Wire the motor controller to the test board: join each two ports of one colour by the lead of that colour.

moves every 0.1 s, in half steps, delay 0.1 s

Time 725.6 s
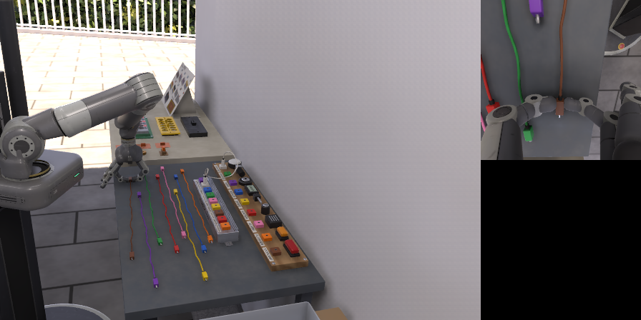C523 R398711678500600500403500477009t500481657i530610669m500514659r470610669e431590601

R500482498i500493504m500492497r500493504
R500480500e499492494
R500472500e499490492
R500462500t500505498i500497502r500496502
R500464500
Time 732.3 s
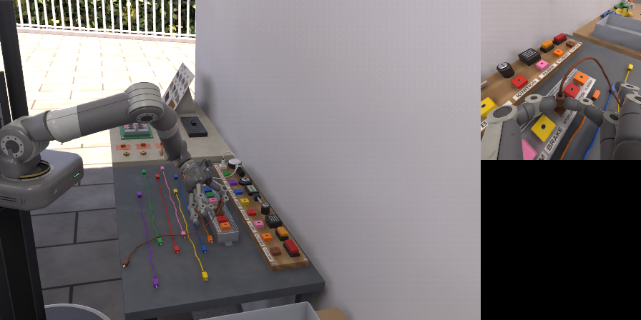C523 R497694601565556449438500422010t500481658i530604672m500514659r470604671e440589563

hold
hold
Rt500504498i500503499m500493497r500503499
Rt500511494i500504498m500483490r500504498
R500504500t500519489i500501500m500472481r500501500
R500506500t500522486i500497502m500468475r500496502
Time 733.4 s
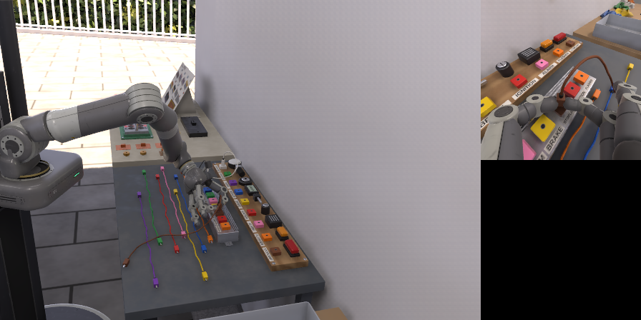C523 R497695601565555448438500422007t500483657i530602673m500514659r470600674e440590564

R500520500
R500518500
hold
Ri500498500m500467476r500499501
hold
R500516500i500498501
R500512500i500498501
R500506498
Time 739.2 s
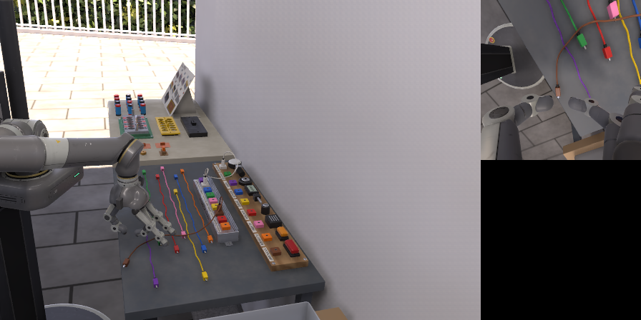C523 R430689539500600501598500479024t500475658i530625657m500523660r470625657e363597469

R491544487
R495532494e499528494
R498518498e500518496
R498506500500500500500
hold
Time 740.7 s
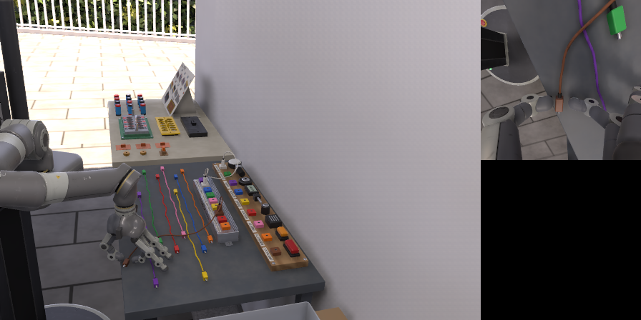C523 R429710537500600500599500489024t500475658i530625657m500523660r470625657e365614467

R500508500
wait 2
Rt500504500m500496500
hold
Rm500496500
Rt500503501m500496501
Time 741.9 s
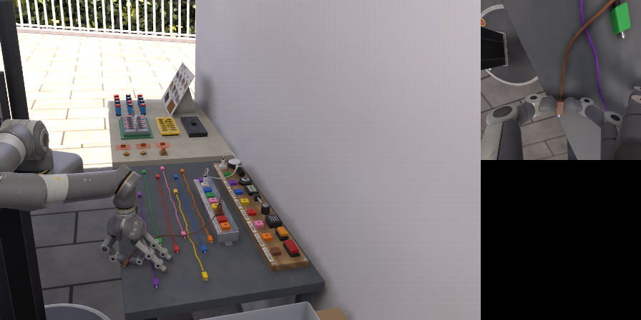C523 R429711537500600500599500489011t500481658i530625657m500515660r470625657e365614467

Rt500502499i500496503m500495498r500495505
Rt500503499i500492507m500494497r500493506
Ri500492507r500493506
Rt500504499i500492506m500494498r500492506
Ri500491507r500492506
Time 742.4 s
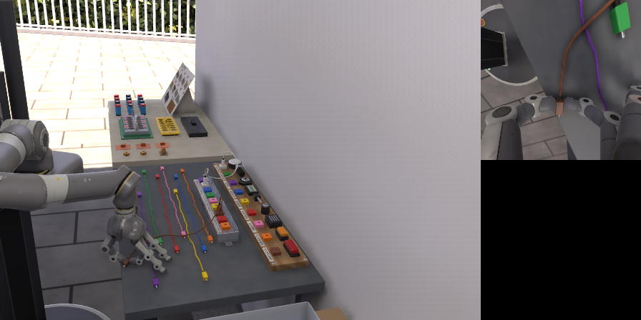C523 R429711537501600499599499489010t500481657i530620661m500514659r470620661e365615467

R498504498t500504499r500492506
hold
R498500500t500505499i500492506m500493497r500492506
R498494500
R496488500i500492506r500492505e500494500
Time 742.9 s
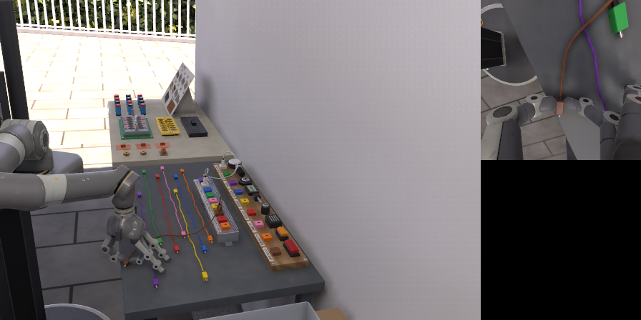C523 R429711536502600499599498490009t500481657i530616665m500514660r470615665e364615466

R498484500t500504498i500492505m500492496r500492505
R500476500r500492505
R500466502r500492505
R500464502i500495503r500492504
R500470500i500494503
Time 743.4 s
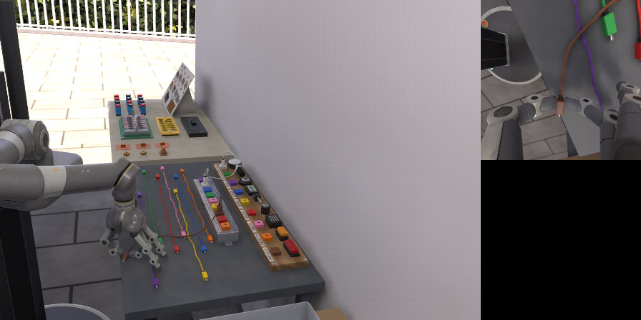C523 R429704537500600500599500489009t500482657i530606671m500514660r470603673e363610467

R500480500e496494500
Ri500496502r500496502e496500498
Ri500496502r500496502
hold
hold
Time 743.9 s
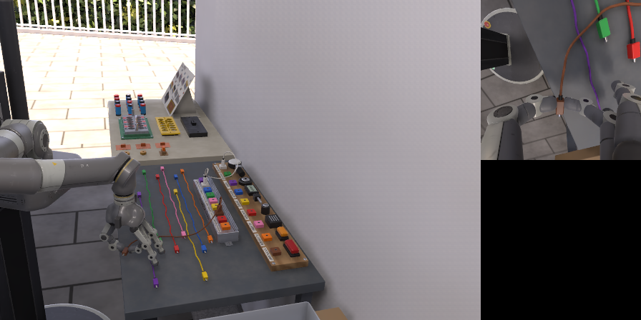C523 R429700537500600500599500489009t500482657i530599675m500514660r470596676e363606467

R502482500i500497501
R506460499
R514440499500504500500e495456507
R522422496502510500500e495448513
R532408495504518502500e496436517
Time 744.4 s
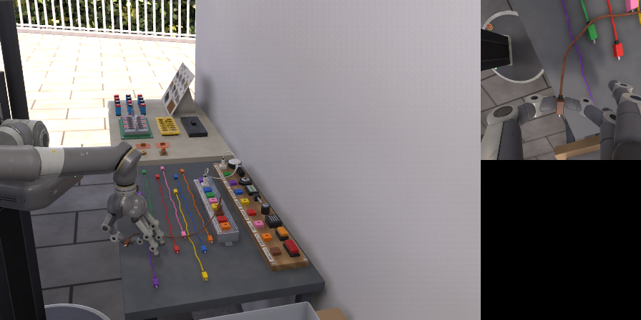C523 R431690536501600500599499487009t500482657i530595676m500514660r470595676e362600469

R541398492506528501500e496432522
R552394493510536499500e490438521
R556394494516542496500e486448520
R562396494520544494500
R566398493521544490500
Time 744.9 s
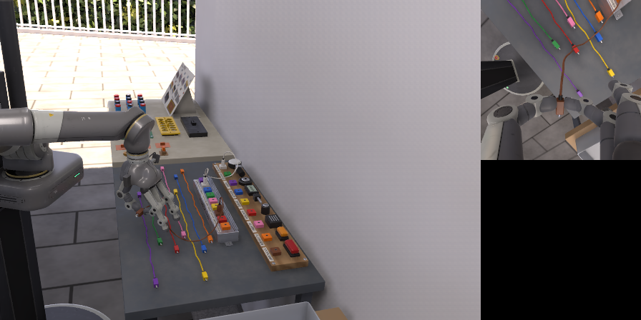C523 R444661535504600509590501457009t500482657i530595676m500514660r470595676e360583474

R570402495521546488500
R574404497521546486500
R582410500519546484500
R587418503517546484500
R591426507516544482500
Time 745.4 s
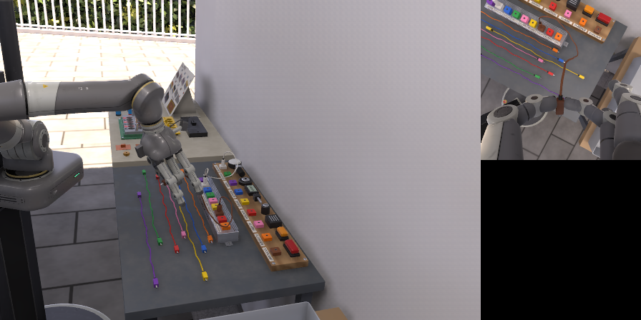C523 R465634534523595522563503422009t500482657i530595676m500514660r470595676e358572479

R598434510514544480500
R604446514512546479500
R608458519510546477500
R613470523506546475500
R615482523506546475500e554454559
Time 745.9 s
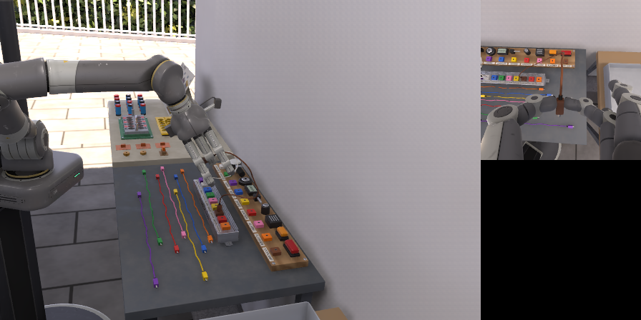C523 R494619538548586517525505403009t500482657i530595676m500514660r470595676e368562489

R615496521504544476500e559456568
R610506517502544476500e564456580
R600514514498542476500e564464582
R589524509496538478500e567482570
R583534506496534478500e571498563
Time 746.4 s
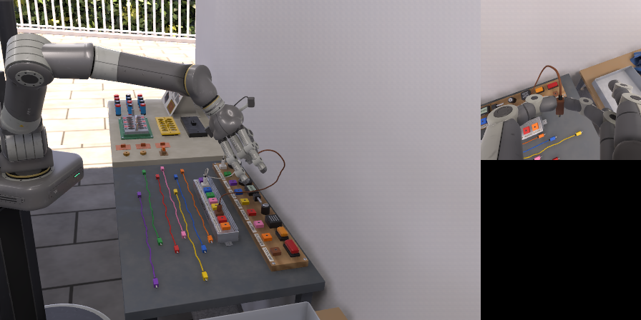C523 R525619543567574495486506401009t500482657i530595676m500514660r470595676e386551508

R582552498496534478500e577510563
R580570496494534477500e586528558
R564594502492526479500e585544542
R543612506492518483500e577556526
R525620510495510486500e567564511
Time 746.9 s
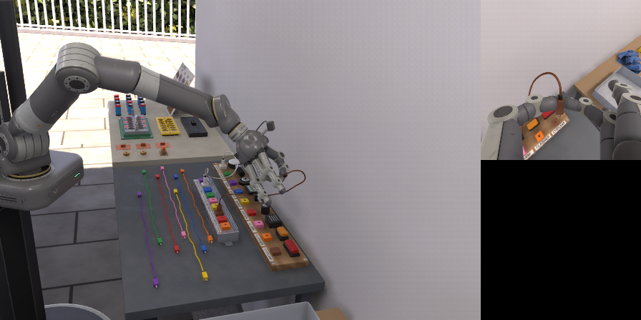C523 R546637543574561472460507409009t500482657i530595676m500514660r470595676e409557523

R514626517e559568502
R508628517498500496500e554572501
R506626516e550576499
R505618514e546576499
R505608510e538574498
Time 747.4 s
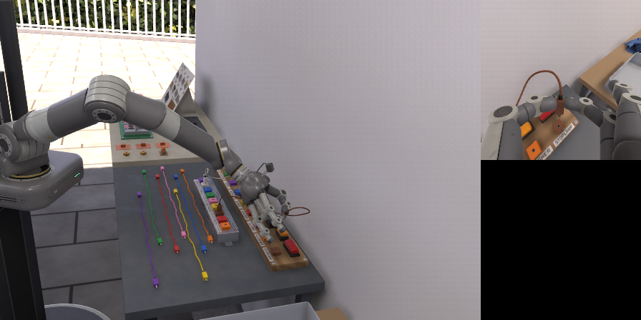C523 R549671547576556469457507410009t500482657i530595676m500514660r470595676e425576524

R504588504
R502568500
R502546500
R500532502
R500516500
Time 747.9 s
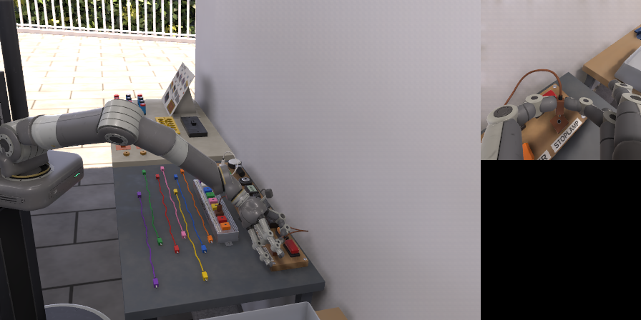C523 R551691547576556468457507410009t500482657i530595676m500514660r470595676e433592525

hold
hold
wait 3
R500500500
R500500502
hold
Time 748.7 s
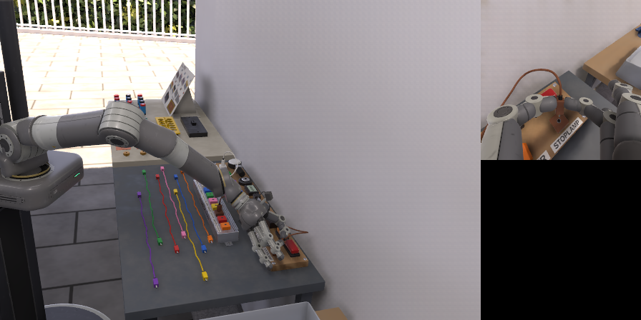C523 R551692547577556469458507410009t500482657i530595676m500514660r470595676e433593525

hold
R500500502
hold
hold
R498508502
R496518502t500503499i500499500m500493497
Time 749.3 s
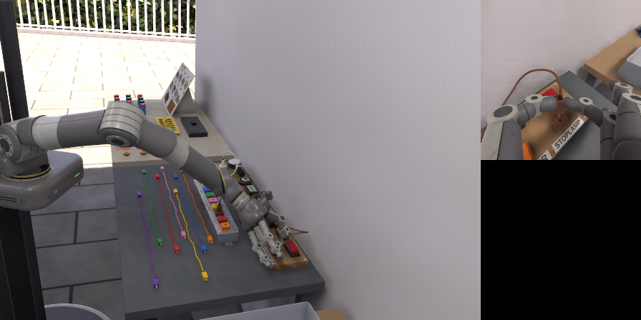C523 R551692548576556469458507410009t500482657i530595676m500514660r470595676e433593525

R496520502500500498500m500494497
R496516502t500502499i500501500
R496512502i500502499r500502499
R496508500i500504498m500495497r500503498
R494504503498500500500i500504498r500505498
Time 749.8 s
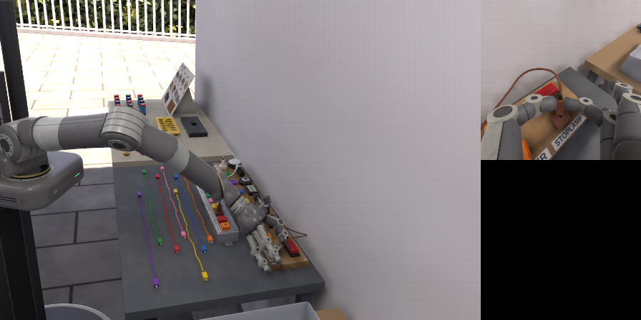C523 R550696549577555468458508410009t500481658i530596676m500514660r470595676e434596525

R490502505496500502500t500502499i500505498m500495498r500505498
R489502507496500502500i500504498r500504498
R487504509496500502500i500503498m500496498r500503498
R487502509496500502500i500503498r500503498
R489502507494500503500
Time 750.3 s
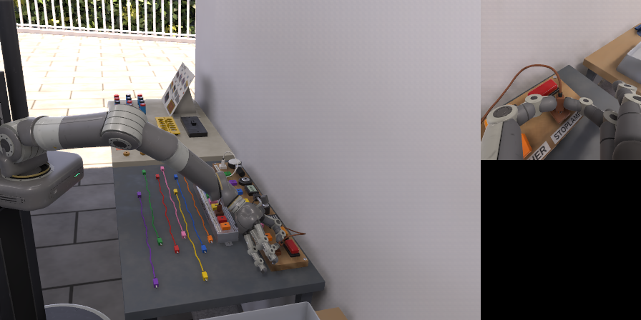C523 R548697550576556467457504410010t500481658i530601673m500514660r470601673e434595526

R488504505494500503500i500502499r500502499
R490504505496500502500i500502499
R498504502e502508498
R504504498
hold
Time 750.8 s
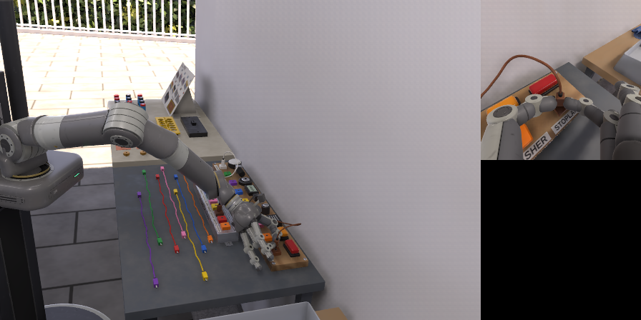C523 R545697551575556465458500409010t500481658i530604671m500514660r470604672e435595528

hold
hold
hold
hold
Rt500507497i500503498m500488494r500504498
Rt500515492i500503499m500477486r500503498
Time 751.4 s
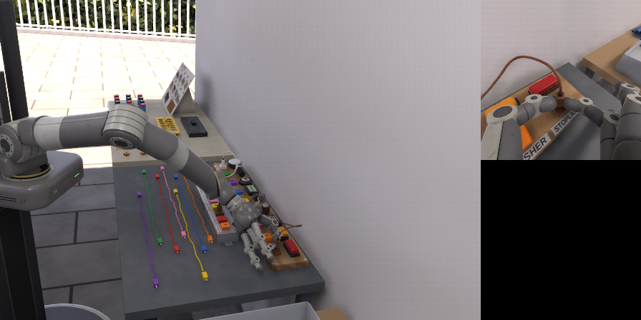C523 R545698551575556465458500409010t500481658i530604671m500514659r470604672e435595527

R504502498t500522487i500499501m500468476r500499501
R506502497t500521487i500493504m500468476r500495503
R506504497t500521487i500493504m500467476r500493504
R502506500i500494503
R498508500i500494503r500496502
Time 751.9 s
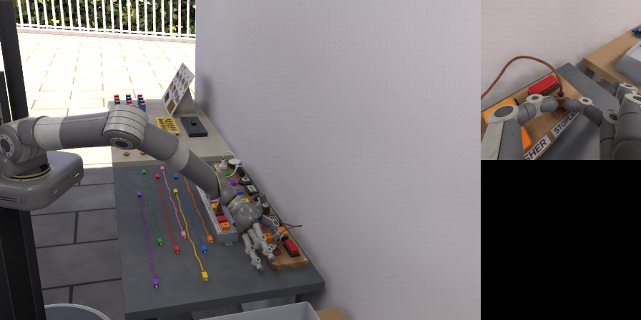C523 R546698550575556465458500409007t500483657i530602673m500513659r470603673e435596527

R494512503r500496502
R494516503
R498520504
R500522504i500498500m500467475r500498501
R500526502
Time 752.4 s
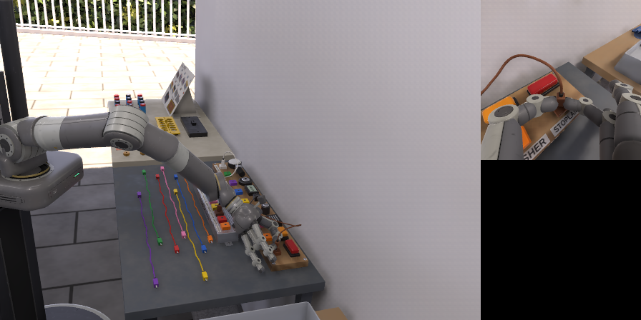C523 R546699550576555465458500409007t500483657i530596676m500514659r470597675e435597528

R500526502
hold
hold
hold
R500512502
R500506500
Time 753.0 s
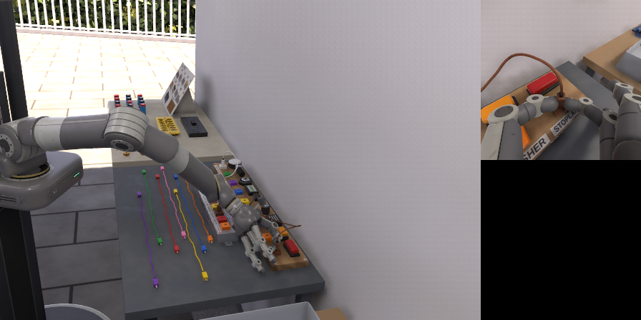C523 R546700551576555465458500409007t500483657i530594676m500514659r470596676e436597528

R500500500
R500496500
R500494498
hold
hold
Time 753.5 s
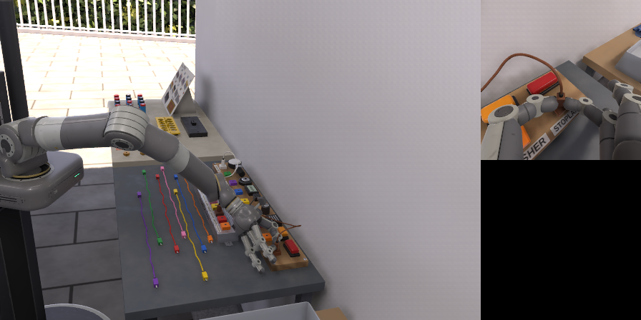C523 R545700551575556465458500409007t500483657i530594676m500514659r470596676e435596528

Rt500511494m500481490
Rt500499500m500499500
Rt500498500m500501500
Rt500497500m500502500
Rt500497499m500503499
Rt500494500i500509496m500507500r500508496
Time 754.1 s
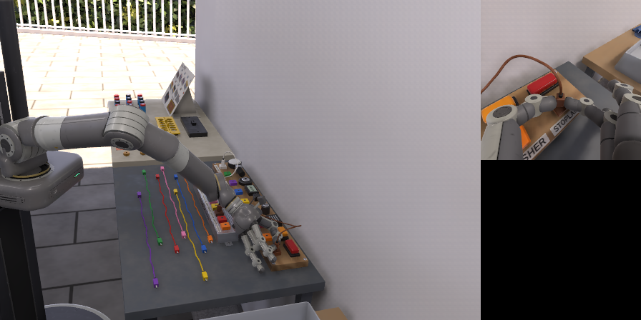C523 R546699550575556465458500409012t500480658i530594676m500515660r470596676e435596528

R498502500t500493500i500519490m500507500r500517490
Rt500496500i500518490r500517490
R500502502t500499500i500516490m500502500r500516489
Ri500513491r500514490
Ri500510492r500510492
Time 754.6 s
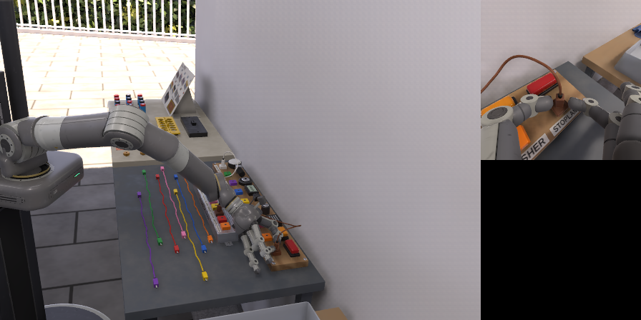C523 R546699550575556465457500409025t500475657i530613666m500522660r470614666e435596528

Ri500507494r500507494
R496490502
R493476507i500505496
R494462521
R500452542e498474518
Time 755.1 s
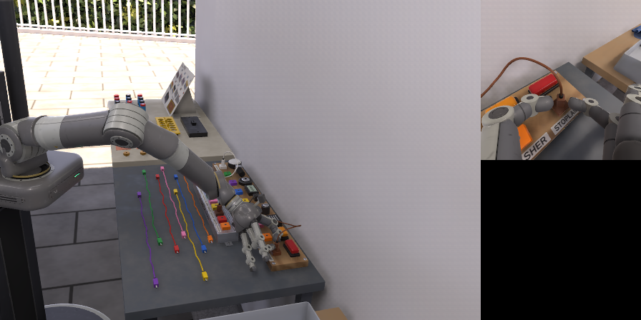C523 R545697551575556465458500409024t500475657i530621660m500522660r470624657e435594528

R502440562i500501499e499468528
R496428577500500502500e496458539
R482418580503502508500e490446541
R466418578506504520500e481438536
R453424577509508525500e482442538
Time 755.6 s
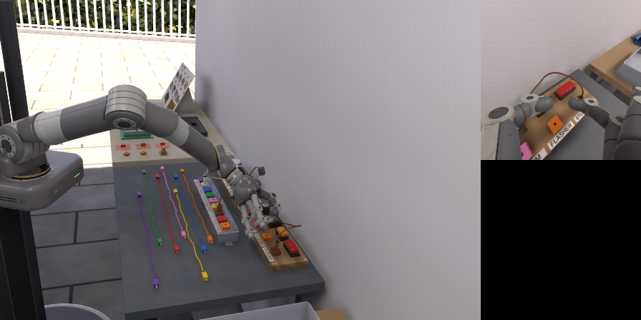C523 R543679569574558465457500410024t500475657i530625657m500522660r470624657e433583536

R442436586511516529500e489456547
R437454593513522533500
R436468599515524533500
R434478601517526532500
R432484599517528532500
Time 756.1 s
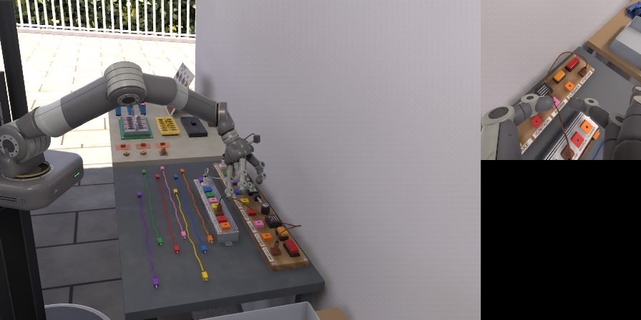C523 R527663593550579464444498417024t500475657i530625657m500522660r470624657e430572550

R432492599519528530500e512516563
R434498599519528528500e512522557
R433502597521528528500
R434504599523528526500
R434508599525528526500
